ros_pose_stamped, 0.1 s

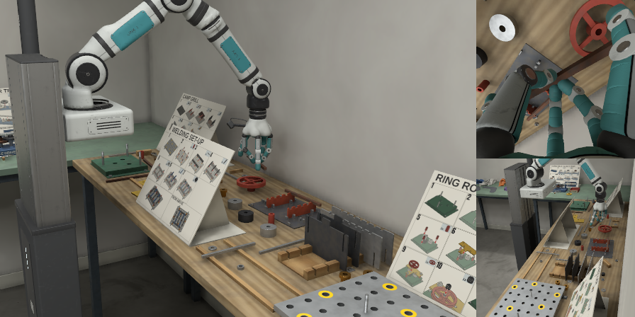R 608 -105 148, 0 1 -100, 98 -21 0, 6, tips 0 -11 146, 89 -29 145, 6 9 146, -7 9 146, -93 -31 144. Base. Camera -372 -1609 654, 50 83 -27, 86 -51 1
pose: {position: {x: 0.6079, y: -0.1051, z: 0.1478}, orientation: {x: -0.778, y: -0.628, z: -0.003, w: 0.005}}
gripper: {position: 0.0061}
thumb: {thumb_x: 0.0000, thumb_y: -0.0110, thumb_z: 0.1460}
index: {index_x: 0.0886, index_y: -0.0289, index_z: 0.1451}
middle: {middle_x: 0.0062, middle_y: 0.0090, middle_z: 0.1459}
ring: {ring_x: -0.0066, ring_y: 0.0089, ring_z: 0.1457}
little: {little_x: -0.0930, little_y: -0.0306, little_z: 0.1438}
base: {forward: 0.0000, left: 0.0000, turn_left: 0.000}

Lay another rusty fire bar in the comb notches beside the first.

pose: {position: {x: 0.6283, y: -0.1547, z: 0.1480}, orientation: {x: -0.750, y: -0.661, z: 0.000, w: 0.000}}
gripper: {position: 0.0000}
thumb: {thumb_x: 0.0000, thumb_y: 0.0097, thumb_z: 0.1309}
index: {index_x: 0.0887, index_y: -0.0289, index_z: 0.1451}
middle: {middle_x: -0.0019, middle_y: -0.0077, middle_z: 0.1346}
ring: {ring_x: 0.0016, ring_y: -0.0069, ring_z: 0.1347}
little: {little_x: -0.0928, little_y: -0.0306, little_z: 0.1439}
